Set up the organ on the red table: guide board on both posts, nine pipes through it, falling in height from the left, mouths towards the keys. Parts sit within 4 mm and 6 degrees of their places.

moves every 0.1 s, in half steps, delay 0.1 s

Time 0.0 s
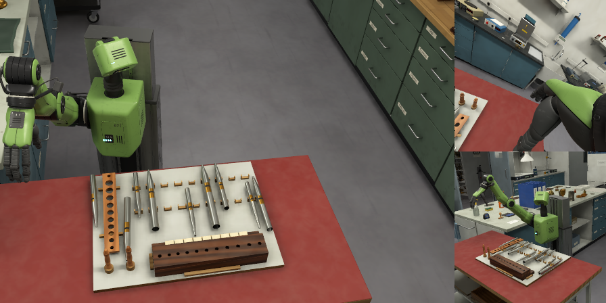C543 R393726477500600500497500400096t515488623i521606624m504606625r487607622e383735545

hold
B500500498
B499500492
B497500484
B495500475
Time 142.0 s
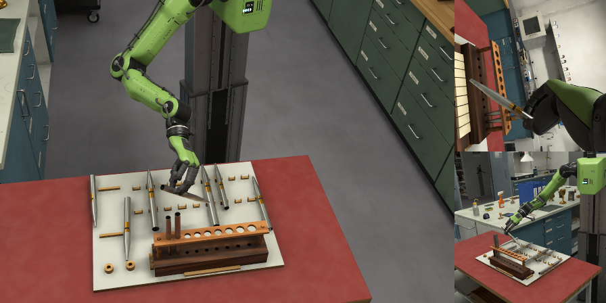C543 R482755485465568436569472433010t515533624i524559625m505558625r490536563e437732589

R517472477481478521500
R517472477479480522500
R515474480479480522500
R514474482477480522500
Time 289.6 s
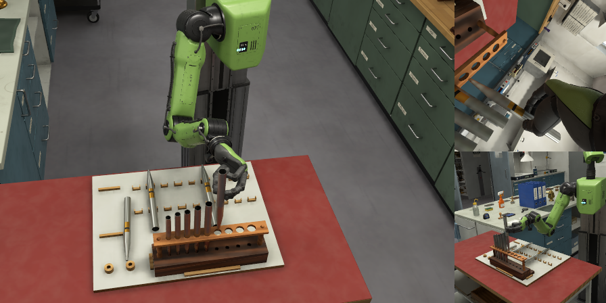C543 R513741470464502407593500464014t515531624i524560625m506560625r491537563e478779575

hold
hold
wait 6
R500506500
R499512502498498500500
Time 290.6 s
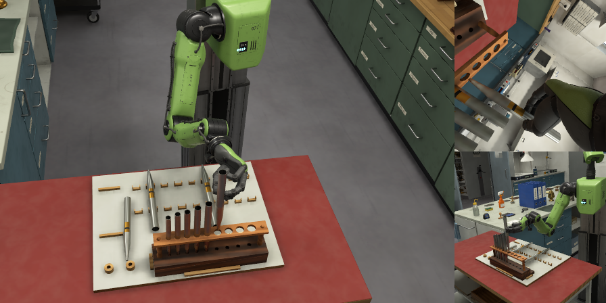C543 R513741471464502407593501464014t515531624i524560625m506560625r491537563e478779575

R499520502
R498524500498498500500
R500532500498498500500
R500536500500498500500
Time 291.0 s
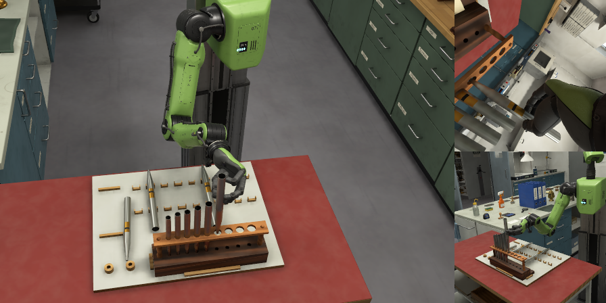C543 R513745471466501406594501466014t515531624i524560625m506560625r491537563e476780577

R500538502500498500500
R500540502500498500500
R500542502500498500500
R500540500500498500500
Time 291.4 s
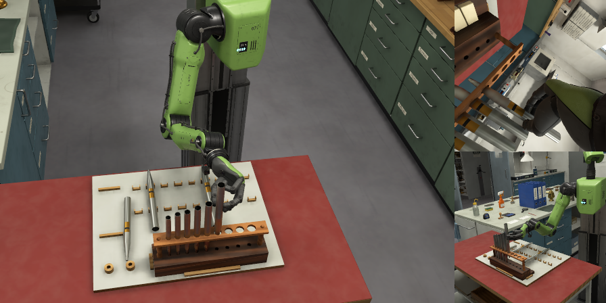C543 R513754471467501405595501467014t515531624i524560625m506560625r491537563e475782581

R502534500500498500500
R502528501500498500500
R500522502
R500518500
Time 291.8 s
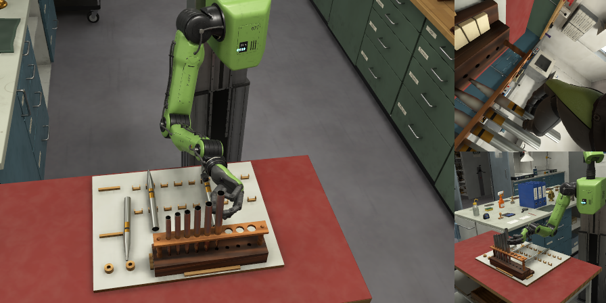C543 R513761471469501405595501469014t515531624i524560625m506560625r491537563e474783584

R500516500
R500514502500498500500
R500514502
R500514500
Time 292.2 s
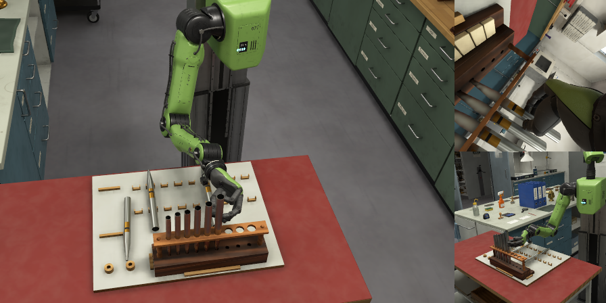C543 R513764471469501405595501469014t515531624i524560625m506560625r491537563e474784585

R500510500
R500508500
hold
R500502500
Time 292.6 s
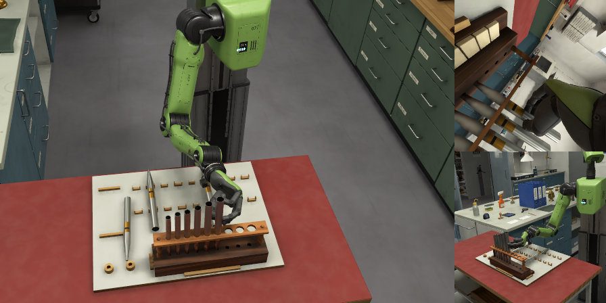C543 R513766471470501405595501470014t515531624i524560625m506560625r491537563e474784586

hold
R500502500
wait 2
Rt501513496i499493498m500494497r500499501
Rt501500500i500499500m500499500r500500501
Rt500499500i500502500m500501500r500501500
Rt500498500i500503500m500503500r500501499
Rt500498500i500503500m500504500
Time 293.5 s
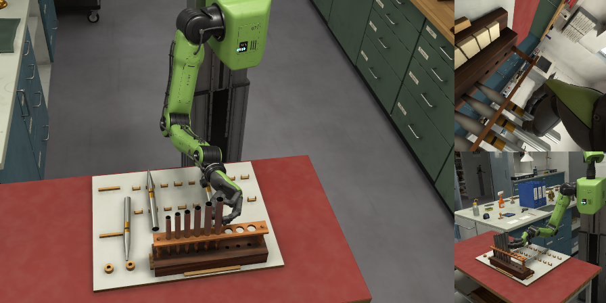C543 R513767471470501405595501470017t514529624i524561626m506561625r491537563e474784586

hold
Rt500499500i500502500m500502500r500501501
Rt501500500r500502502
Rr500502503
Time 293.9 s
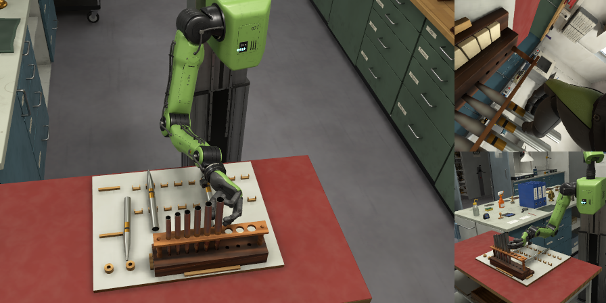C543 R513767471470501405595501470022t514527624i524564626m506565625r491538563e474784586

R502498501i500501500
R503496503
R504492507
R505490513
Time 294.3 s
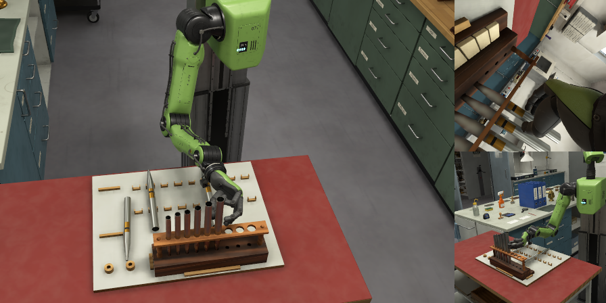C543 R513766471470501405595501470023t515528624i524566626m506565625r491540565e474784586

R507488519500498500500
R507488527
R508486533500498500500
R511486534500498500500
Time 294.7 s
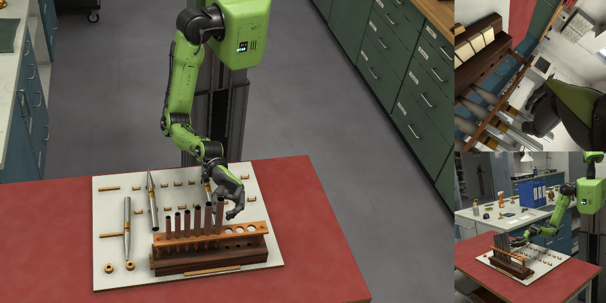C543 R514764474470501404596501470023t515528624i524566626m506565625r491540566e474785588

R510488530500498500500
R505492521
hold
hold
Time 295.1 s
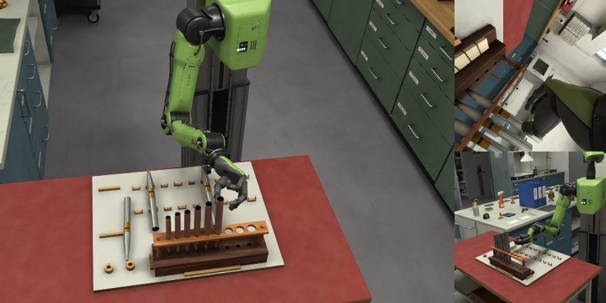C543 R516762481472502404596501472023t515528624i524566626m506565625r491540566e474786592

hold
hold
hold
hold
R500492500e500490502
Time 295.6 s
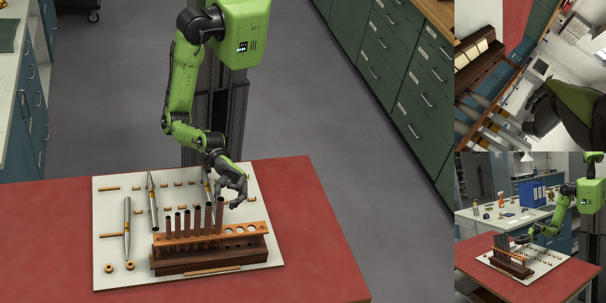C543 R516761481472502404596501472023t515528624i524566626m506565625r491540566e474786592

R502480500e500478502
R502466500e500464502
R500454502e500458500
R500444502e499456496
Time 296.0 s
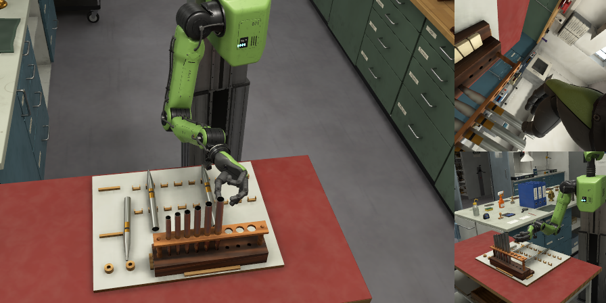C543 R516757481472502404596501472023t515528624i524566626m506565625r491540566e474782592

R500450500e501458496
R500456498e500458498
R500460500e498458500
R500458500e500458500
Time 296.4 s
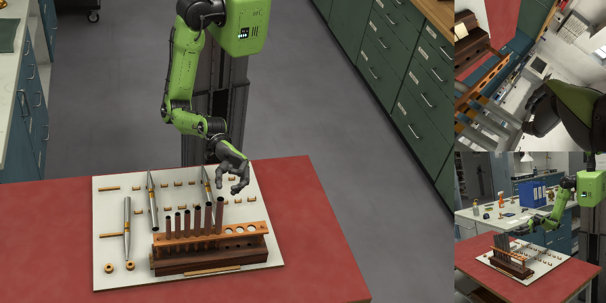C543 R516747481472502404596501472023t515528624i524566626m506565625r491540566e474773592

R500460500e500458500
R500460500e500458500
R500460500e500458502
R500458500e500458500
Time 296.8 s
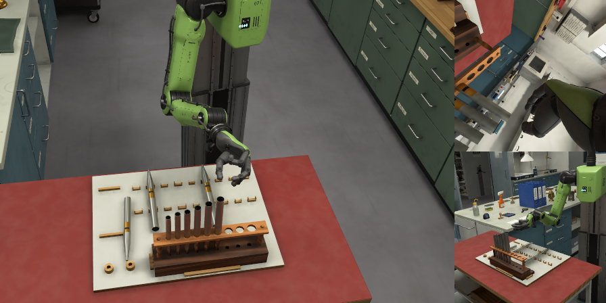C543 R516737481472502404596501472023t515528624i524566626m506565625r491540566e474764592

R500458500e500458500
R500458500e500458500
R500464500e501458504
R500476500e500464506
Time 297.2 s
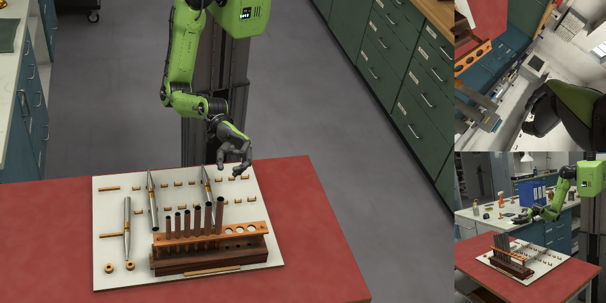C543 R516728481472501404596501472023t515528624i524566626m506565625r491540566e474755592

R502488500e499480504
hold
R500500500500500500500
hold
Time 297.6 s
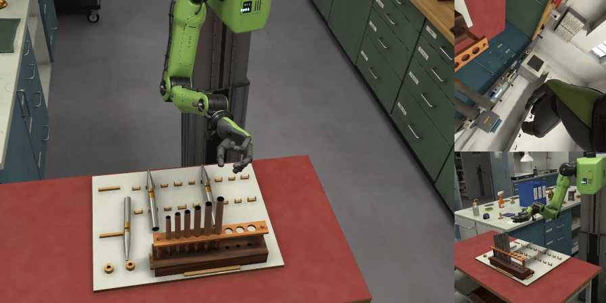C543 R516726481472502404596501472023t515528624i524566626m506565625r491540566e474750592

hold
R494508501507502494500t500497500i500503500m500504500
R490518501514504488500
R484530502518504483500
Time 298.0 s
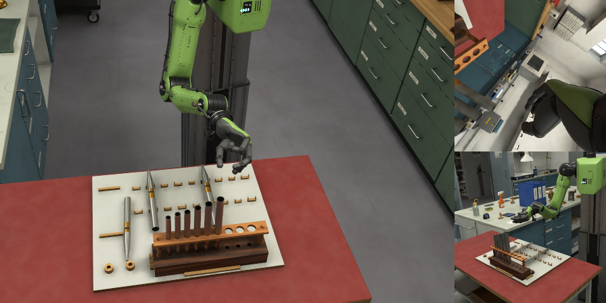C543 R516727481472504404596500472024t515527624i524567626m506566625r491540566e474750592

R478538504524506479500
R474540505527510477500
R474540505527512477500
R476540504525512475500
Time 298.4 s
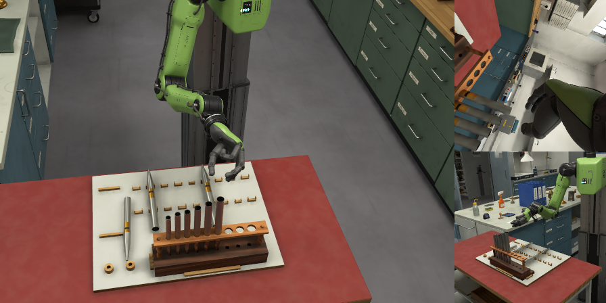C543 R511736482469526409593489465029t515525624i524569626m506569625r491540566e470749593

R476540504525514475500
R476538504525516475500
R474538503525516477500
R473536501523518478500
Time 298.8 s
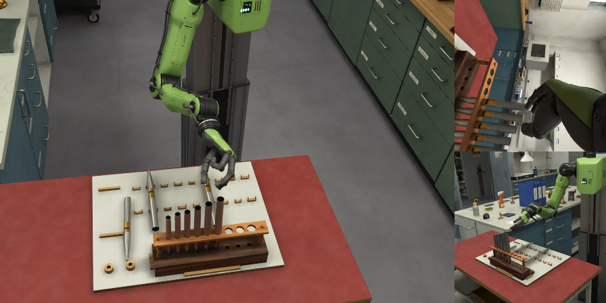C543 R506744483467545417587481455029t515525624i524569626m506569625r491540566e466748592

R473534501523520476500
R475532498521520476500
R473532499521522478500
R473532499519524479500
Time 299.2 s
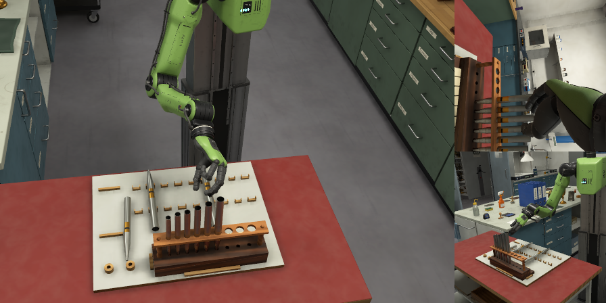C543 R500754484466566433574475438029t515525624i524569626m506569625r491540566e463747591

R472530497519524477500
R470528497517524479500
R470526497517526479500
R470528495515526480500
